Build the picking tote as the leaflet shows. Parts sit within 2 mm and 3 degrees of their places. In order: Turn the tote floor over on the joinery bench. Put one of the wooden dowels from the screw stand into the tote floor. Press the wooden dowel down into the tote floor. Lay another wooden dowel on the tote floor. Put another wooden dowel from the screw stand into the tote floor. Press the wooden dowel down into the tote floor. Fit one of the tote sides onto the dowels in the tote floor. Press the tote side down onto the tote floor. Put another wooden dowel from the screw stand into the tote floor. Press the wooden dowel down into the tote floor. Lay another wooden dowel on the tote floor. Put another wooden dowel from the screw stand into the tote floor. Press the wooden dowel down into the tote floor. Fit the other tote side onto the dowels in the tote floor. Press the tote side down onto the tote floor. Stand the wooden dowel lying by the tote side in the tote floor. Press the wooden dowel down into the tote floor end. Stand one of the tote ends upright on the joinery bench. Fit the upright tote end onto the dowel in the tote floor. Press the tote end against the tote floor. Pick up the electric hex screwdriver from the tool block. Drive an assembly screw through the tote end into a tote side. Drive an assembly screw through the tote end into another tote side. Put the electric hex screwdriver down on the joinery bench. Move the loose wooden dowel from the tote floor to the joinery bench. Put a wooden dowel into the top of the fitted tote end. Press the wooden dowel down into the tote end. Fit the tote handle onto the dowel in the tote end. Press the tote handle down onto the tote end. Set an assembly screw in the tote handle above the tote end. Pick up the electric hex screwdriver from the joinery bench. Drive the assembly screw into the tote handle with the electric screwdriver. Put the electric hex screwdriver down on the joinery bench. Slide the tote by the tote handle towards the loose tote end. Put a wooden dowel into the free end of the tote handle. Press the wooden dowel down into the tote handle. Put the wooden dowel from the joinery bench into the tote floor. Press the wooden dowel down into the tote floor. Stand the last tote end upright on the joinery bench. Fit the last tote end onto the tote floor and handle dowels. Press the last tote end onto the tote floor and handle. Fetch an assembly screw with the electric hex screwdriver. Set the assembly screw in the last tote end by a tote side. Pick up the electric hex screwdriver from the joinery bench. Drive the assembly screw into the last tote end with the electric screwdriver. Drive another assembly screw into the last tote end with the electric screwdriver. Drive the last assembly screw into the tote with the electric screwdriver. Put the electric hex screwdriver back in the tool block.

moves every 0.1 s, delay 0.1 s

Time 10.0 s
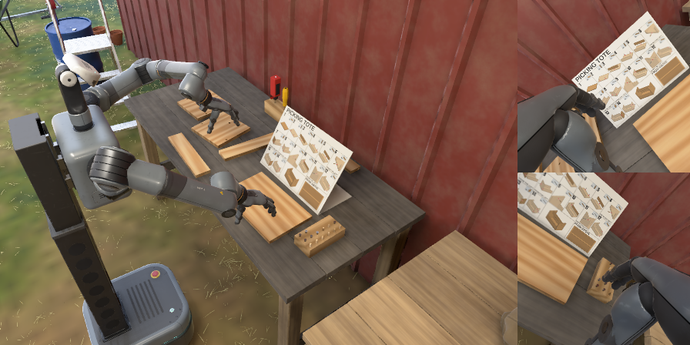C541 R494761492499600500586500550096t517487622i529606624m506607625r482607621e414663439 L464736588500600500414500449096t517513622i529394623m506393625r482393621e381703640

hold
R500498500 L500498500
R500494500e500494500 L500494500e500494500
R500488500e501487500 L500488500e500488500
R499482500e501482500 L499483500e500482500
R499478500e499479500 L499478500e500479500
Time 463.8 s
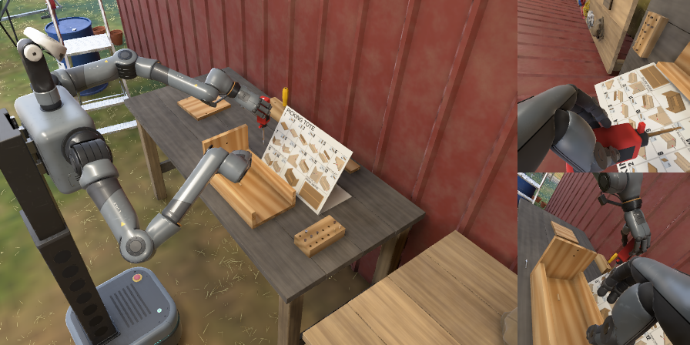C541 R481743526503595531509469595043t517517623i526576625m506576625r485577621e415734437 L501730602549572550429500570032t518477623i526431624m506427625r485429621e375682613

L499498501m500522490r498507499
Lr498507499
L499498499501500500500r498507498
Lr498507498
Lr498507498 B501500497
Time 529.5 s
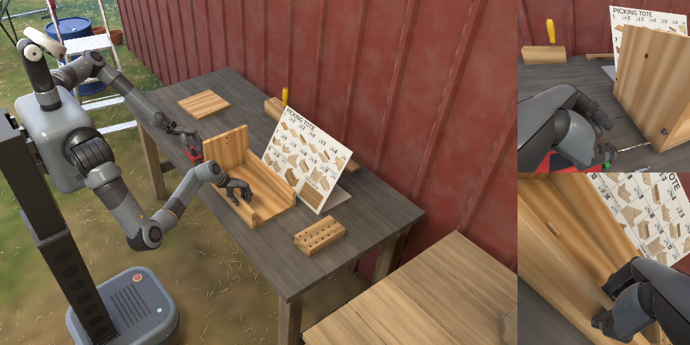C541 R478801548514597479580501560011t517532623i525560625m506560624r486560621e410754464 L424796629536577447415503447034t516479625i526429627m506428626r485428623e327696644

L494499518509500507500r499488499
L494499518509501507500
L494499518509501507500
L495499514507500505500
L498499507
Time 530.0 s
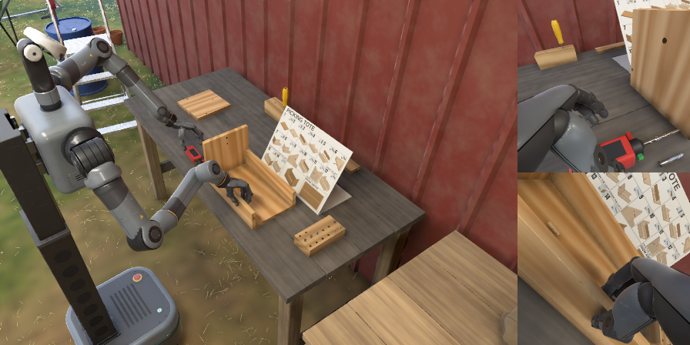C541 R478801548514597479580501560011t517532623i525560625m506560624r486560621e410754464 L420796639525588460414501448066t517494624i527412625m506412625r484412621e337682642

hold
hold
hold
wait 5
L500510499500500501500
L499519498
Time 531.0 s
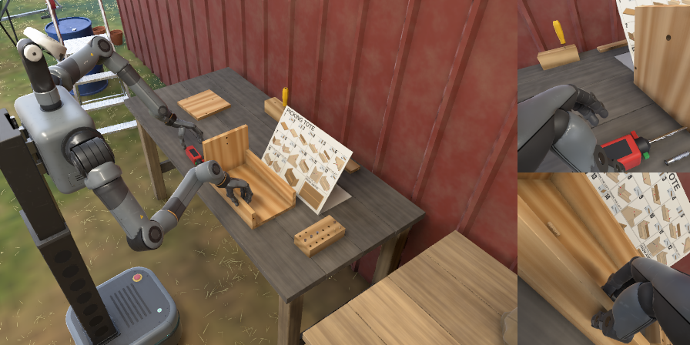C541 R478801548514597479580501560011t517532623i525560625m506560624r486560621e410754464 L420796640524589461415501448066t517495624i527412625m506412625r484412621e339680641

L499522498
L499520499500499500500
L500519499
L500517500
L500515500
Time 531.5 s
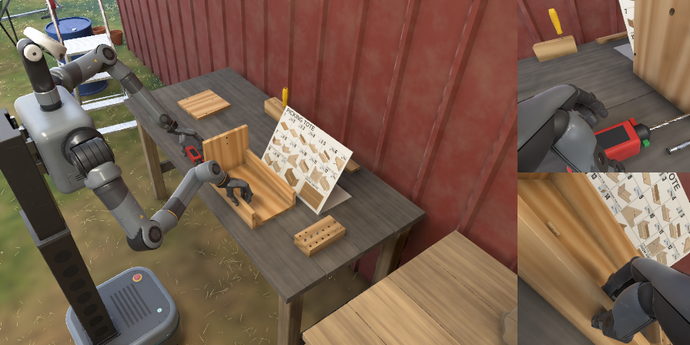C541 R478801548514597480580501560011t517532623i525560625m506560624r486560621e410754464 L420807639523589461415499447066t517494624i527412625m506412625r484412621e342689640

L500513500
L500508500
hold
Lr500499500
Lt500497500i500503500m500503500r500502500
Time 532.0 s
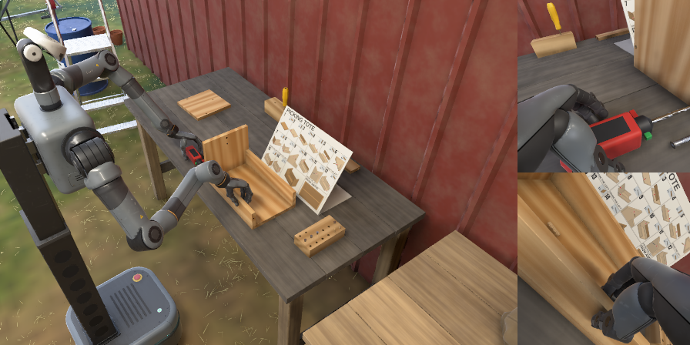C541 R478801548514597480580501560011t517532623i525560625m506560624r486560621e410754464 L420812639524589462415500447066t517494624i527412625m506412625r484413621e342694640

Lt500495500i499505500m500505500r500505500
Lt500495500i499505500m500505500
Lt500496500i499505500m500505500r500505500
Lt500496500i500505500m500506500r500505500
Lt500496500i500505500m500506500r500505500
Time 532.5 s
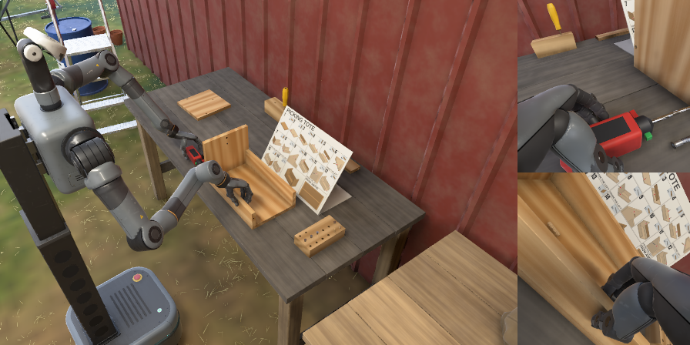C541 R478801548514597480580501560011t517532623i525560625m506560624r486560621e410754464 L420812639524589462415500447054t517489624i527418625m506419625r484416621e342694640

Lt500496500i500505500m500506500r500505500
Lt500496500i500505500m500506500r500505500
Lt500496500i500505500m500506500r500505500
Lt500496500i500505500m500506500r500505500
Lt500496500i500505500m500501499r500505500
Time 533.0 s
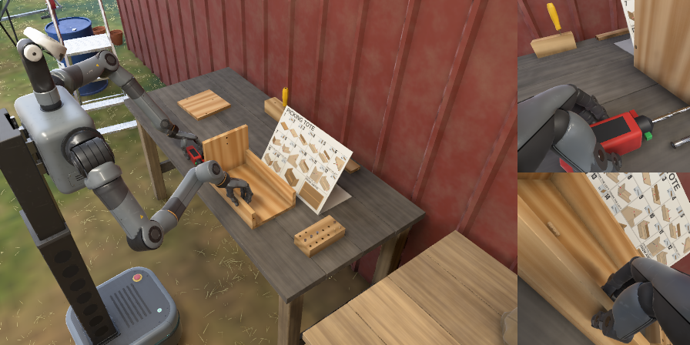C541 R478801548514597479580501560011t517532623i525560625m506560624r486560621e410754464 L420812639524589462415500447041t517483624i526426625m506427625r485422621e342694640

Lt500492499i500505499m500504498r501506500
Lt502470492i499516496m500511496r501508500
Lt505453480i498527491m500517494
Lt507448474i498530488m500519493r501507498
Lt507447474i497532488m500521493r501508498
hold
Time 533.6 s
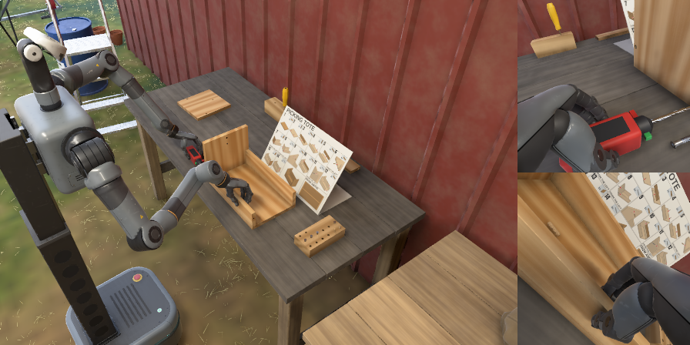C541 R478801548514597480580501560011t517532623i525560625m506560624r486560621e410754464 L420812639524589462415500447035t516479623i526428624m506428625r485427621e342694640

hold
Lt508448473
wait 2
L498495502
L497489505
L497485505500499500500
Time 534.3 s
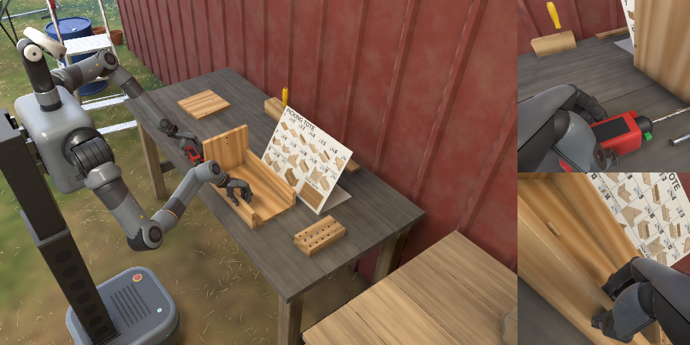C541 R478801548514597479580501560011t517532623i525560625m506560624r486560621e410754464 L419811640523589461415499447035t516480623i526428625m506428625r485427621e341694640

L495484503
L494484499500498500500
L492485497500497500500
L491487495500497500500
L492488495501497500500
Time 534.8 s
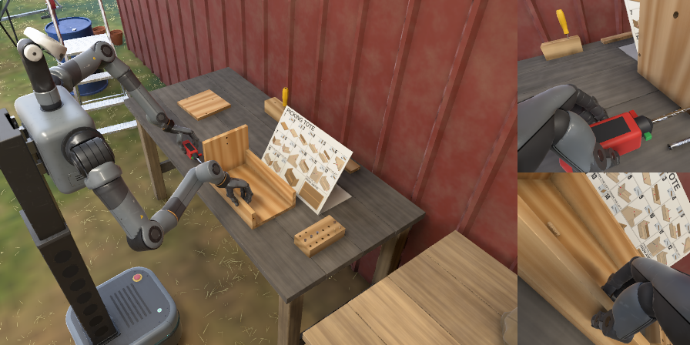C541 R478801548514597479580501560011t517532623i525560625m506560624r486560621e410754464 L415803639525589462417500444035t516480623i526428625m506428625r485427621e340683641

L495492497
L499497499500499500500
hold
hold
L502499497
